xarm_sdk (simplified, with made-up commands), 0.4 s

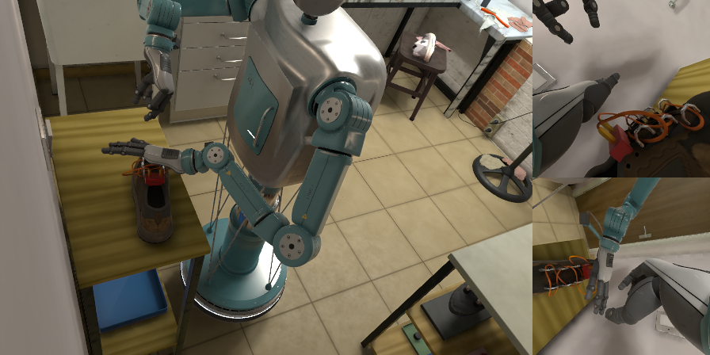R 416 -9 307, 55 10 -83, -24 97 -5, 28, tips 15 17 124, 15 76 126, 6 43 74. L 433 51 143, 47 -20 -86, -78 36 -51, 30, tips 56 -104 74, 27 -143 97, 4 -153 102. Base. Camera 605 781 1010, -42 -54 -73, -89 38 23
right.set_servo_cartesian([416.0, -9.4, 307.2, -176.9, 33.7, -164.6])
right.set_gripper_position(249)
right.move_thumb(14.9, 16.9, 124.4)
right.move_index(15.3, 76.4, 125.7)
right.move_middle(6.4, 43.5, 74.0)
left.set_servo_cartesian([433.5, 50.9, 143.4, -149.2, 1.0, -114.3])
left.set_gripper_position(262)
left.move_thumb(56.3, -103.8, 74.3)
left.move_index(26.8, -143.3, 97.0)
left.move_middle(4.0, -153.5, 101.7)
base.move(0.0, 0.0, 0.0)

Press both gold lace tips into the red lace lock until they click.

right.set_servo_cartesian([416.1, -9.4, 306.7, -176.9, 33.7, -164.6])
right.set_gripper_position(250)
right.move_thumb(15.0, 16.7, 124.4)
right.move_middle(6.4, 43.4, 74.1)
left.set_servo_cartesian([450.6, 95.6, 206.2, -148.8, 1.0, -114.2])
left.set_gripper_position(260)
left.move_thumb(56.1, -103.9, 74.3)
left.move_index(26.9, -143.4, 97.2)
left.move_middle(4.0, -153.3, 101.9)
base.move(-0.1, 0.1, 0.0)
